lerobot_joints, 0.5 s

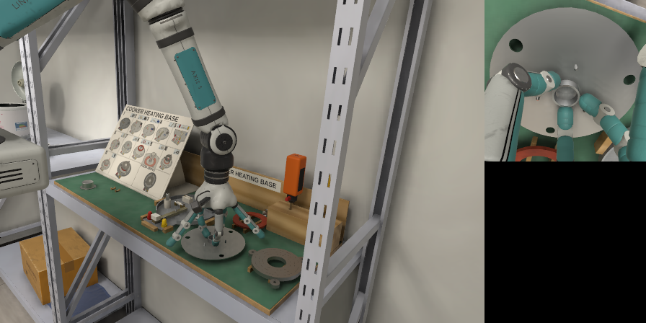R joints 28 42 112 -1 26 -80, 484 -222 42, 0 0 -100, 60 80 -1, 29, tips 0 -22 146, 109 -35 133, 14 19 146, -13 19 146, -113 -36 129. Torso joints 839. Base. Camera -56 -703 451, 77 58 -28, 62 -78 6
{"j1.pos": 27.5, "j2.pos": 42.3, "j3.pos": 111.8, "j4.pos": -0.6, "j5.pos": 26.0, "j6.pos": -80.1, "grip.pos": 19, "thumb_x.pos": 0.0, "thumb_y.pos": -21.9, "thumb_z.pos": 146.4, "index_x.pos": 109.2, "index_y.pos": -35.4, "index_z.pos": 132.6, "middle_x.pos": 13.8, "middle_y.pos": 19.0, "middle_z.pos": 146.1, "ring_x.pos": -13.4, "ring_y.pos": 18.6, "ring_z.pos": 146.1, "little_x.pos": -112.9, "little_y.pos": -36.4, "little_z.pos": 129.2, "t1.pos": 839.0, "forward.pos": 0.0, "left.pos": 0.0, "turn_left.pos": 0.0}

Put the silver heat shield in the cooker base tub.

{"j1.pos": 27.5, "j2.pos": 42.3, "j3.pos": 111.8, "j4.pos": -0.6, "j5.pos": 25.9, "j6.pos": -80.1, "grip.pos": 6, "thumb_x.pos": 0.0, "thumb_y.pos": -6.4, "thumb_z.pos": 139.0, "index_x.pos": 109.2, "index_y.pos": -35.4, "index_z.pos": 131.6, "middle_x.pos": 6.1, "middle_y.pos": 8.0, "middle_z.pos": 140.7, "ring_x.pos": -5.3, "ring_y.pos": 7.1, "ring_z.pos": 140.8, "little_x.pos": -109.9, "little_y.pos": -35.4, "little_z.pos": 132.1, "t1.pos": 839.0, "forward.pos": 0.0, "left.pos": 0.0, "turn_left.pos": 0.0}
